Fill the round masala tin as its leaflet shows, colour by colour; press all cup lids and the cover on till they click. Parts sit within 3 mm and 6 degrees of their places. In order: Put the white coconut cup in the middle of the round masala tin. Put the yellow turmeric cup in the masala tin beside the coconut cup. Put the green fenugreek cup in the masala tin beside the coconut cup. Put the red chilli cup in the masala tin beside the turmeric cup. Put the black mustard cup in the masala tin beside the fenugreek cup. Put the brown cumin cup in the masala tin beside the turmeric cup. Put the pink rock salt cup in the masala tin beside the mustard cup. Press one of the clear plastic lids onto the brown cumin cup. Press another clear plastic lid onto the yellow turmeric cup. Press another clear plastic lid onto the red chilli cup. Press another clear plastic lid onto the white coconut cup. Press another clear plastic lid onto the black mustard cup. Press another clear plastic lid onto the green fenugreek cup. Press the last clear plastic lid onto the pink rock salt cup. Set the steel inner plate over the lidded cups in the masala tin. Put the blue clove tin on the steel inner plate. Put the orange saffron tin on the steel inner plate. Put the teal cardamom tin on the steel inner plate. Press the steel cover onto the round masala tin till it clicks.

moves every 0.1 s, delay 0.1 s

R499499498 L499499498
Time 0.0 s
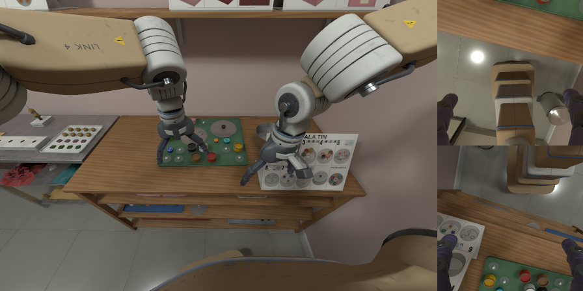C546 R535590304500600500403500475126t500426646i500574647e586502307 L472590323500600500597500525126t500575646i500426647e441509278 E485546

B500500498
B500500493
B500500486
B500500479
B500500471
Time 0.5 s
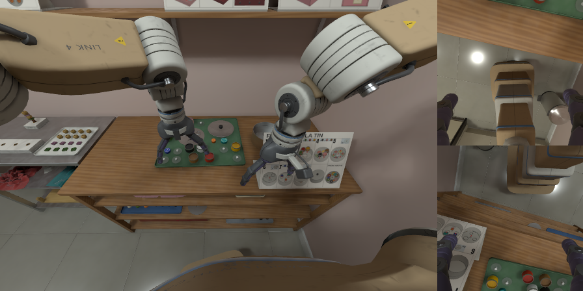C546 R535590304500600500403500475126t500426646i500574647e585502307 L472590323500600500597500525126t500575646i500426647e441509277 E485546

B500500464
B500500457
B500500451
B500500447
B500500440
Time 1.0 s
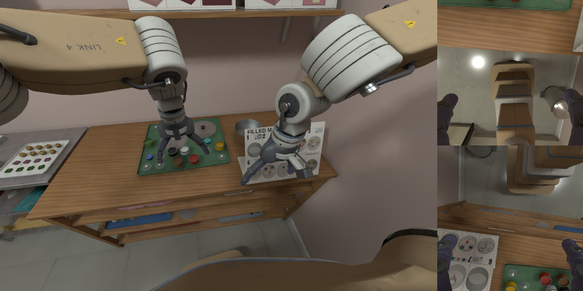C546 R535590304500600500403500475126t500426646i500574647e584502308 L473590323500600500597500525126t500575646i500426647e440509276 E485546

B500500435
B500500430
B500500427
B500500423
B500500420
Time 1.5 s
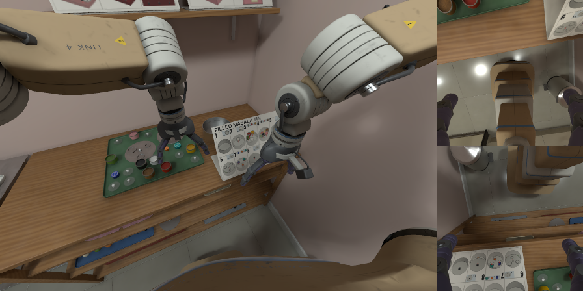C546 R535590304500600500403500475126t500426646i500574647e584502309 L472590323500600500597500525126t500575646i500426647e440509276 E485546

B500500417
B500500416
B500500414
B500500414
B500500416
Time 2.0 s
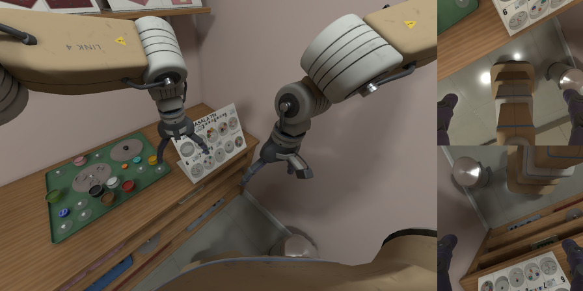C546 R535590304500600500403500475126t500426646i500574647e583502309 L472590323500600500597500525126t500575646i500426647e439509276 E485546

B500500417
B500500419
B500500418
B500500422
B500500426
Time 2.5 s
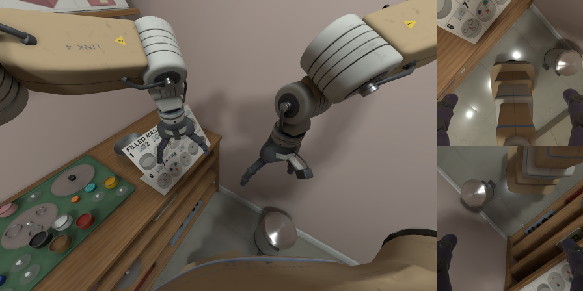C546 R535590304500600500403500475126t500426646i500574647e583502309 L472590323500600500597500525126t500575646i500426647e439509276 E485546

B500500430
B500500434
B500500440
B500500444
B500500450
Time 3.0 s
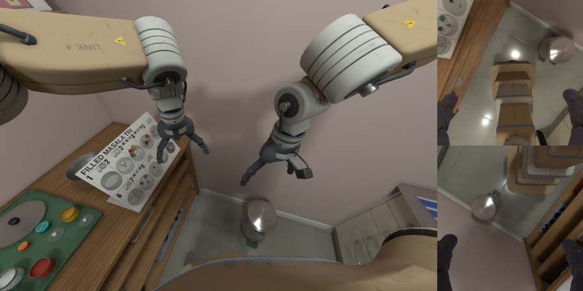C546 R535590304500600500403500475126t500426646i500574647e584502309 L472590323500600500597500525126t500575646i500426647e440509276 E485546

B500500457
B500500462
B500500469
B500500477
B500500485
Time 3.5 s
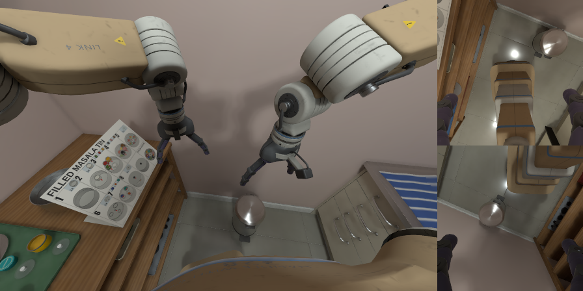C546 R535590304500600500403500475126t500426646i500574647e585502307 L472590323500600500597500525126t500575646i500426647e440509277 E485546

B500500492
B500503493
B501511484
B502522468
B504532453
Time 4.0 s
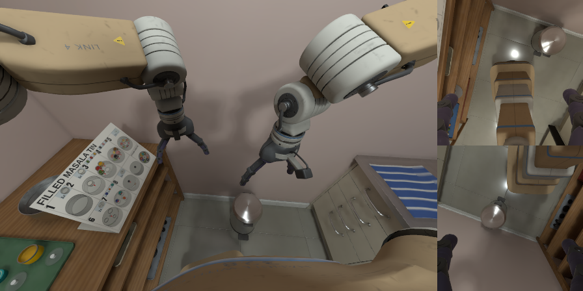C546 R535590303500600500403500475126t500426646i500574647e584502308 L472590323499600500597501525126t500575646i500426647e440509277 E485546

B505541441
B506546434
B506546433
B506544437
B504537447
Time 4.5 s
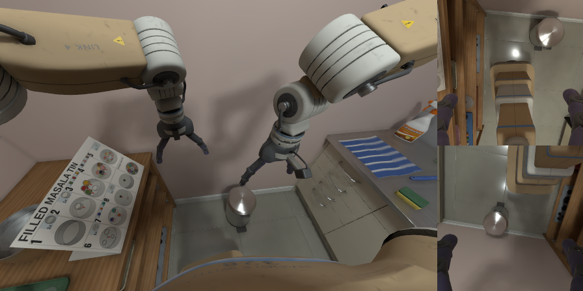C546 R535590304500600500403500475126t500426646i500574647e586502310 L472590323500600500597500525126t500575646i500426647e442509277 E485546

B503527461
B502517476
hold
hold
hold
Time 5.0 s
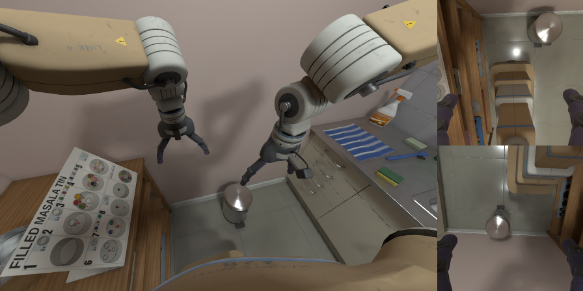C546 R536590304500600500403500475126t500426646i500574647e587502307 L473590323500600500597500525126t500575646i500426647e442509278 E485546

hold
R498498498
hold
hold
hold
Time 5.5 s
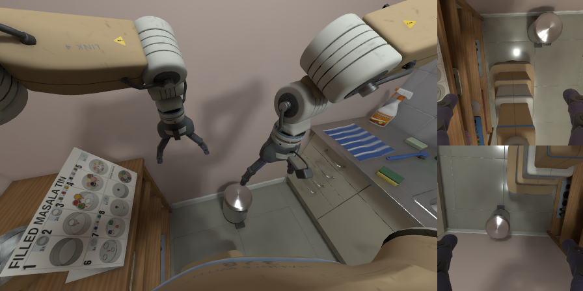C546 R535590304500600500403500475126t500426646i500574647e586502307 L472590323500600500597500525126t500575646i500426647e441509278 E485546

hold
E505499
E522497
E549494
E580491
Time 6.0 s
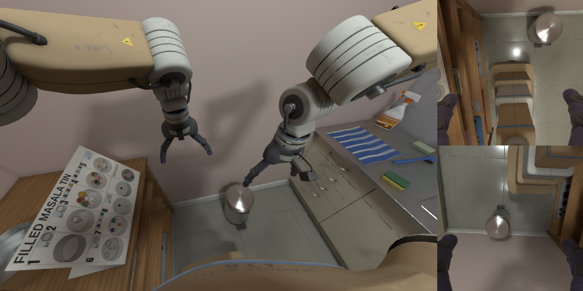C546 R539590302500600500402500480126t500426646i500574647e589502303 L477590324500600500598500520126t500575646i500426647e443509280 E488546

E610487
E634484
E651482
E660481
E661480
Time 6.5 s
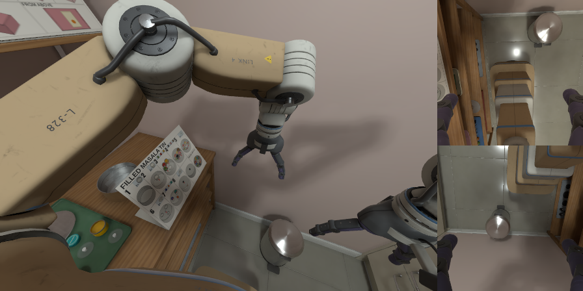C541 R575592263500600500409500542126t500426646i500574647e616504233 L539592318500600500591500458126t500575646i500426647e486511303 E525542

E653481
E635483
E610487
E581491
E549494
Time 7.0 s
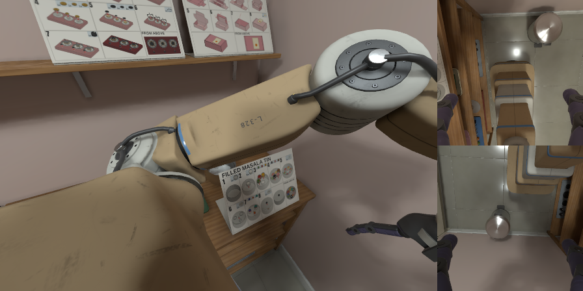C536 R580594202500600500462500593126t500426646i500574647e590506152 L590594267500600500538500407126t500575646i500426647e541513291 E568536

hold
hold
hold
hold
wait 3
L497499501499500500500
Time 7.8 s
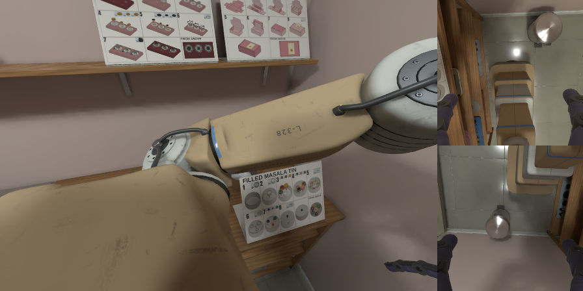C535 R576595192500600500474500596126t500426646i500574647e580507141 L594595255500600500526500403126t500575646i500426647e549514286 E575535

L495501500497498502500
L492504499495496504500
L488507498493495506500
L485508496490493507500
L483508495487491509500
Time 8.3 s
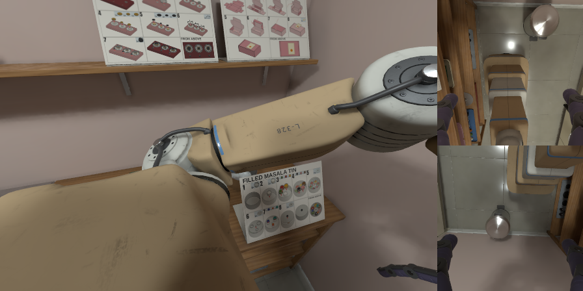C535 R576595192500600500474500596126t500426646i500574647e580507141 L591597254494599492532494405126t500575646i500426647e550516290 E575535

L481508495485489511500
L480506495483487513500
L480503496482486514500
L480500499481484515500
L482497504480481516500e493539547
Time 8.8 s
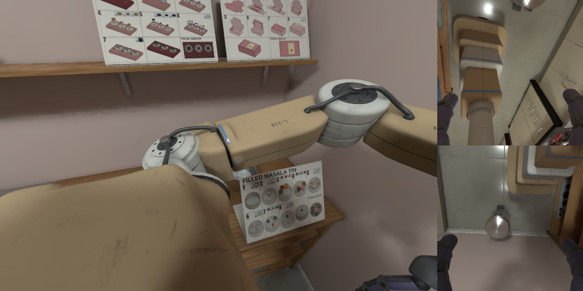C535 R576594192500600500474500596126t500426646i500574647e580507141 L581600250478589460556478420126t500575646i500426647e552526308 E575535

L485495510480479517500e488544549
L487493518480477518500e479543551
L489492526481476518500e471542550
L490492534483475517500e463542548
L490494543485473517500e453538547
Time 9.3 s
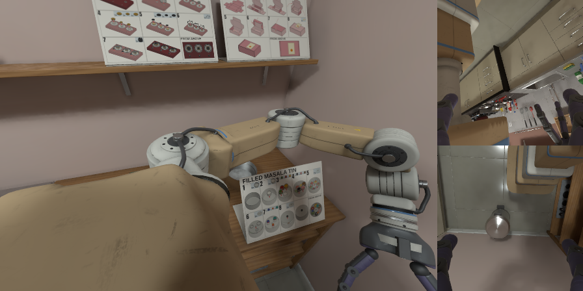C535 R576595192500600500474500596126t500426646i500574647e580507141 L575597257479562424589479459126t500575646i500426647e543548335 E575535

L488496552488472517500e444533544
L485498558491472516500e439523539
L480500562495472516500e434514534
L474500564499473516500e432502528
L469500564502474515500e432492522
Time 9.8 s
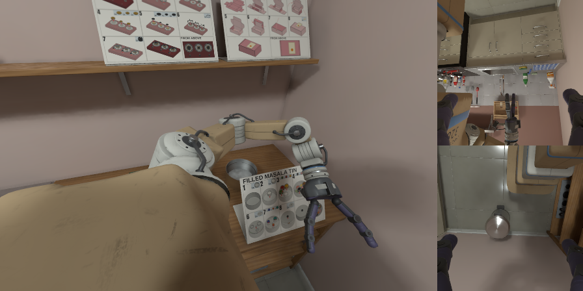C535 R576594192500600500474500596126t500426646i500574647e580507140 L569595287509546412599505513126t500575646i500426647e511563358 E575535

L465498561506476514500e436480516
L461497558511479514500e442468511
L458495555515482514500e449460505
L457492550517486513500
L456489547518489512500e464453494
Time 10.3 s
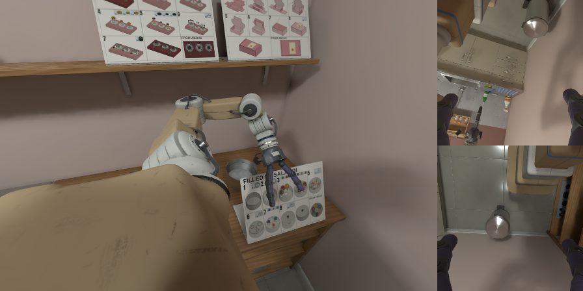C535 R577594192500600500474500596126t500426646i500574647e581507140 L550595320528566431582521554126t500575646i500426647e476549366 E575535

L456486543519491511500e468451489
L456484539519493511500e474452485
L458481533518494510500e479456482
L460479529518494510500e483457479
L463478525517495510500e489460478
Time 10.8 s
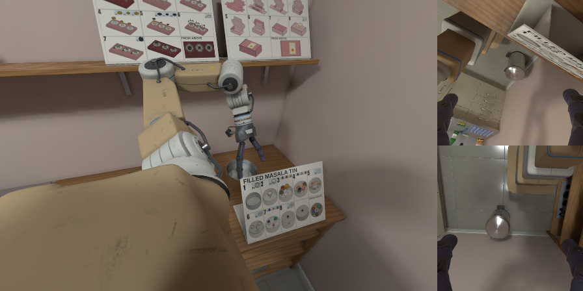C535 R577594192500600500474500596126t500426646i500574647e581507140 L528588343522590462568514572126t500575646i500426647e459522359 E575535

L465478521516496511500e492462477
L469478516514496510500e495464476
L473479512513496509500e497469477
L477480509511497508500e499474479
L481483507509497506500e500479482
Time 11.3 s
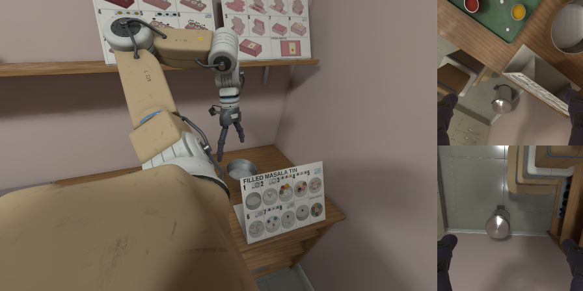C535 R577594192500600500474500596126t500426646i500574647e581507141 L511577354508599489560504580126t500575646i500426647e453503346 E575535

L484485505507498505500e501482484
L488489503506498504500
L491492501504499503500
L495495500502499502500
hold
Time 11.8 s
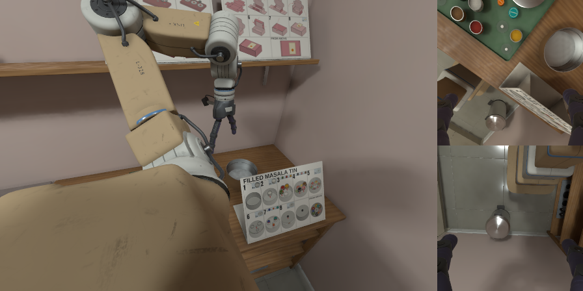C535 R577594192500600500474500596126t500426646i500574647e581507141 L504571357500600500557500582126t500575646i500426647e452495339 E575535

L499498499
hold
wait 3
L499498498
L498497497
hold
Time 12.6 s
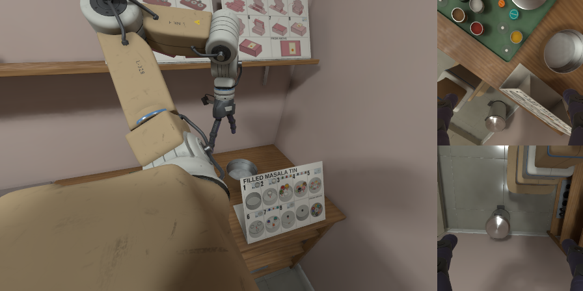C535 R577594192500600500474500596126t500426646i500574647e581507141 L504571357500600500556500583126t500575646i500426647e453494338 E575535

hold
hold
R499500499 L499500498
R499503499e503510500 L499503498e502504501
R499508498e505519499 L499507499e501509501
R499513498e505525499 L499512499e501515501
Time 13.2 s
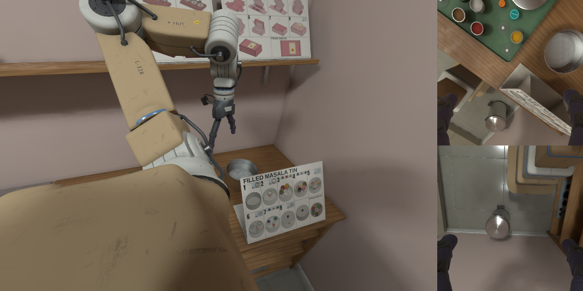C535 R577595192500600500474500596126t500426646i500574647e582508141 L504571357500600500556500583126t500575646i500426647e452494338 E575535

R499518498e505529500 L499517498e501520502
R499522499e506532501 L499521498e501523503
R499526499e507534502 L499525498e501525505
R499523499e505531501 L499523499e501524504
R499521499e503528501 L499521499e501523502
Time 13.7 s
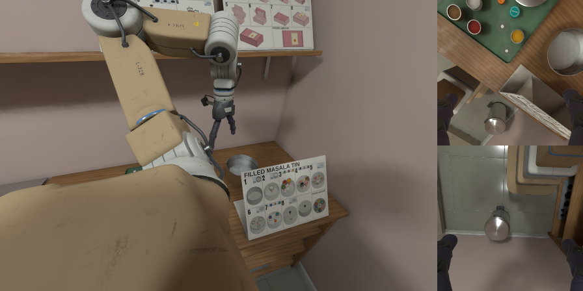C535 R577596192500600500474500596126t500426646i500574647e585514141 L504572357500600500556500583126t500575646i500426647e452496340 E575535

R499521498e503527500 L499520498e501522501
R499521498e503527501 L499520498e501521502
R499519499e502525501 L499518498e502520501
R499519499e502525501 L499519498e502521501
R500518498e501523500 L499518499e502521501
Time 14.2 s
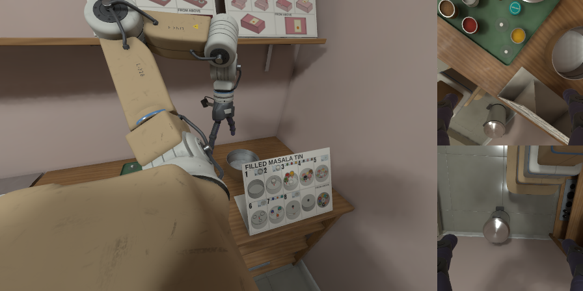C535 R576596192500600500474500596126t500426646i500574647e586517141 L504573357500600500556500583126t500575646i500426647e452497340 E575535

R499520498e501523500 L499520499e502522502
R499520499e501522501 L499519498e502521501
R499520499e501522501 L499519498e502521501
R499520499e501522501 L499519499e502521501
R499520498e501521500 L499519499e502521501
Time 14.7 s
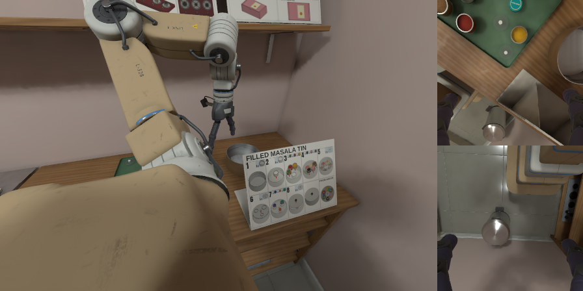C535 R576596192500600500474500596126t500426646i500574647e586518141 L504573356500600500556500583126t500575646i500426647e451497340 E575535

R499520498e501520500 L499519498e501521501
R499520499e501521500 L499519498e501521501
R499518499e501520500 L499517499e502520500
R499518499e501520500 L499518499e502521501
R499520498e501521500 L499520498e502522501
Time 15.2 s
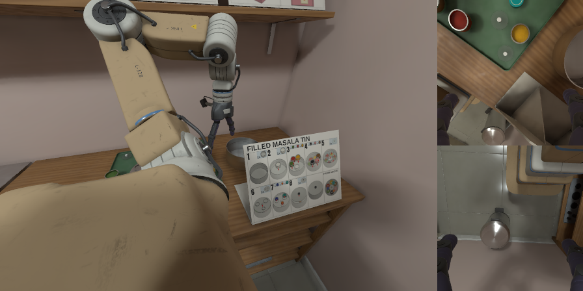C535 R576596192500600500474500597126t500426646i500574647e586518141 L503573356500600500556500583126t500575646i500426647e451497341 E575535

R499520499e501521500 L499520498e502522501
R500518499e500520500 L499517499e502521500
R500514499e499518500 L499513499e502518498
R499509499e499513500 L499509498e502513499
R499504498 L499504498e502507501
